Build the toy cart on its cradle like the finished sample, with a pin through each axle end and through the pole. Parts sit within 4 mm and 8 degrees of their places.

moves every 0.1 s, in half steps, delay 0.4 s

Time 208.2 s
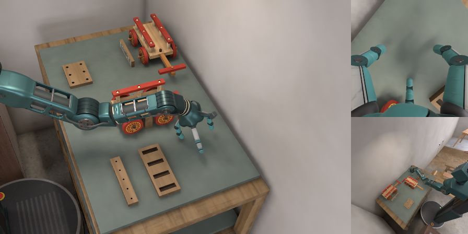C549 R540793480535593487425519437116t500434653i557533653m442534653e442756472

R514462479469480494500t500511500i490494500m510494500
R522474467450468489500t500509500i490494500m510494500
R528474462439460485500t500506500i490494500m510494500
R531470465437456486500t500504500i490494500m510494500
R531466472436456487500t500505500i490494500m510494500
R532464479436456487500t500506500i490494500m510494500
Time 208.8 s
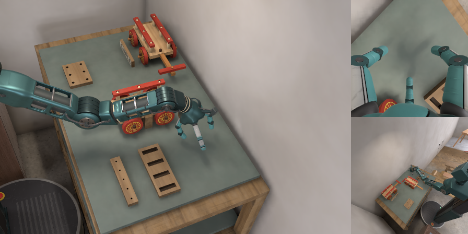C549 R542787477539589477432511428098t500443653i550529653m450529653e444754473

R531462488434454489500t500510500i490494500m510494500
R532460495436454490500t500512500i489494500m511494500
R531460503437454492500t500512500i495497500m509495500
R530460509438452493500t500513500i495497500m505497500
R528464516438452493500t500503499i496498499m503498499
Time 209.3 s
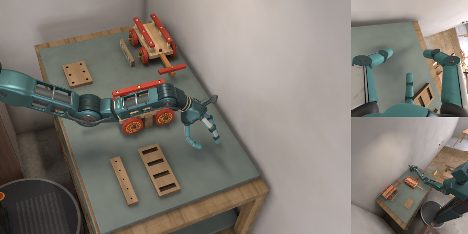C549 R551778469563562453463471412070t500451653i535520653m464521653e444753474

R526466523438452496500t500505498i490494497m508495497
R522470531438450496500t500501500i499500500m501500500
R520472538439450498500t500506499i497498499m504498499
R514482543439450498500t500500501i504502502m497502502
R511486545439450501500t500500501i501500500m500500501
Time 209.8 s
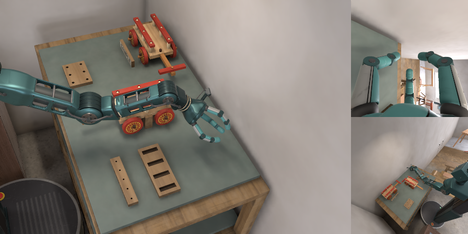C549 R559767471586531459493427432044t500467652i525514652m475515652e445752475

R506494546438448503500t500500501i503501501m497502501
R503498549438448503500
R498506548441448504500
R492512548443448505500
R487516544441448506500
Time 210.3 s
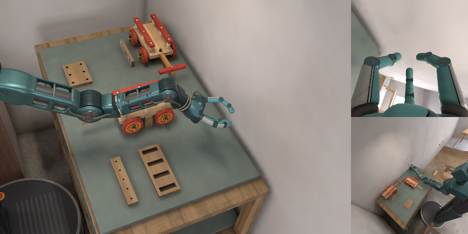C549 R563761482598515488512403481039t500470653i523514652m477514652e445751477

R484522544441448509500
R479526538442448511500
R475530533442448511500
R470536527443446512500
R466538522443446512500
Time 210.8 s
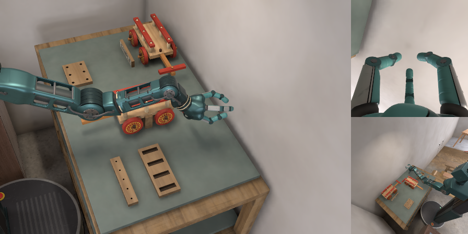C549 R562764495594523524512409539041t500471653i525514652m475515653e446749478

R462540513443446515500
R457542507443446518500
R455540498444448520500
R454538491445448518500
R454534481445446521500
